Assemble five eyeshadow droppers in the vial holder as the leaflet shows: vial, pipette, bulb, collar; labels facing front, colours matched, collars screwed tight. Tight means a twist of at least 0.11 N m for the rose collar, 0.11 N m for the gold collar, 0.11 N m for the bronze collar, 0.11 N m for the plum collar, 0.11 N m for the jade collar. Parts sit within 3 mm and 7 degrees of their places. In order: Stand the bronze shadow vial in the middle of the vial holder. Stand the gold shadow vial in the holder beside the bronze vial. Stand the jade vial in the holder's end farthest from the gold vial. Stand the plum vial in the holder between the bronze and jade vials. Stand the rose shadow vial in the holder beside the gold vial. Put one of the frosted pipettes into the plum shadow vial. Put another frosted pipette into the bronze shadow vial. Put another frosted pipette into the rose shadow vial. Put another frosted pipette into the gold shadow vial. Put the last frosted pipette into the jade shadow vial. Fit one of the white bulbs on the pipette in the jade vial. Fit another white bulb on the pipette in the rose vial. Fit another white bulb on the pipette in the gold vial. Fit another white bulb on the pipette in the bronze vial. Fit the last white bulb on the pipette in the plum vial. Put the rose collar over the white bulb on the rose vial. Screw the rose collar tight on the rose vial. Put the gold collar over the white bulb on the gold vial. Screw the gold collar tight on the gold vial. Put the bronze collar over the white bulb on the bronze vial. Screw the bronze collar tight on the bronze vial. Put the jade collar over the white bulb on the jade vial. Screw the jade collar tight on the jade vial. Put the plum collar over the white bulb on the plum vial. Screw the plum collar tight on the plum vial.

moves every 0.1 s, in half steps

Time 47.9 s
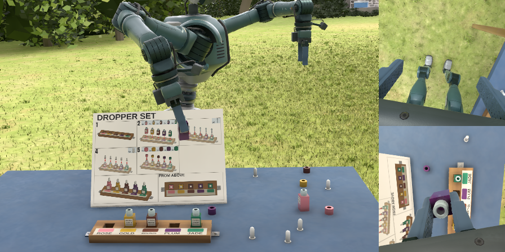C515 R493589560527596504514500401025e455517626 L612571745500600500492500400110e584520815

R462612458500520503500
R471624469498520501500
R481632477498518501500
R486632483498514501500
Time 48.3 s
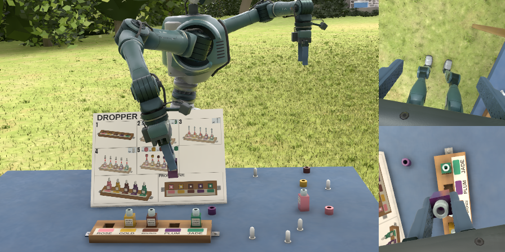C515 R487614553527596501500501400025e457530620 L612571745500600500492500400110e584520815

R493628488500512503500
R498616494500510503500
R500590497498506501500
R500562497498504501500
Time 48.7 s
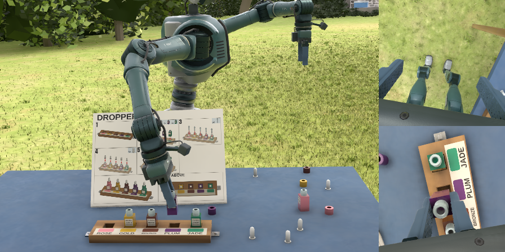C515 R485637552527596499493501400025e462544615 L612571744500600500492500400110e584520815

R500532500
R500512500
hold
R500498500
